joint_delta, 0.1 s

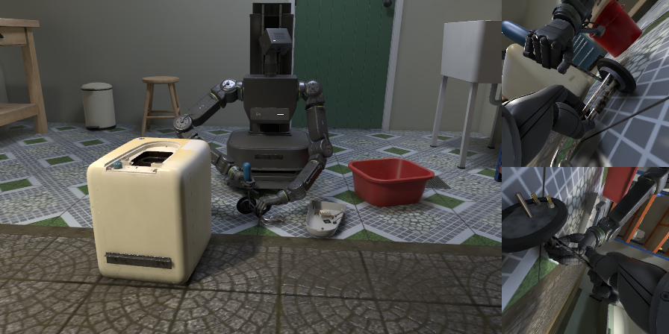R joints 49 47 -91 100 133 13 -148, 529 -84 130, 89 11 -43, -14 99 -2, 0, tips 45 84 65, 19 38 46, 4 24 54, -10 23 52, -24 35 62. L joints 28 11 -47 56 108 -39 -98, 513 -41 28, 20 -48 -85, -21 83 -52, 0, tips 14 -32 103, 18 -47 105, 4 -42 104, -10 -39 102, -23 -45 91. Torso joints 49. Base. Camera 2111 2 779, -95 -5 -31, -5 100 0

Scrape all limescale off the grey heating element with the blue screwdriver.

R399469618465306496622500t500500500i500503501m500504495r500502496l500500497 L497492508484507496477500t500464479i498524488m501518487r501506497l501502499 B500500500
